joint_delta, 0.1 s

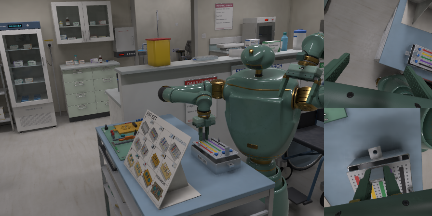R joints 101 51 -86 136 129 -115 63, 374 -184 88, 0 -2 -100, -87 50 -1, 24. L joints 143 57 -85 105 152 -121 73, 477 262 389, 41 -17 -90, -38 -93 1, 110. Torso joints 230. Base. Camera 1574 505 679, -75 -60 -29, -61 79 -5

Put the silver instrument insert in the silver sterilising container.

R494503503501493504496477 L500500500501500500500500 B500500500
